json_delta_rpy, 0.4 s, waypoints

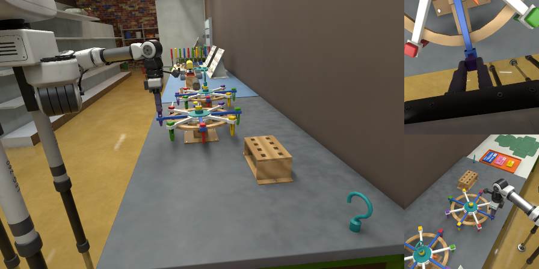R 522 221 143, 0 1 -100, -13 -99 -1, 19. Base. Camera 497 -791 402, 18 92 -36, 98 -21 -6

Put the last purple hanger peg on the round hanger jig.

{"arm": {"position": {"x": 0.3, "y": 0.1, "z": -10.8}, "rotation": {"roll": 0.0, "pitch": -0.1, "yaw": 0.0}, "grip": 0.00}}
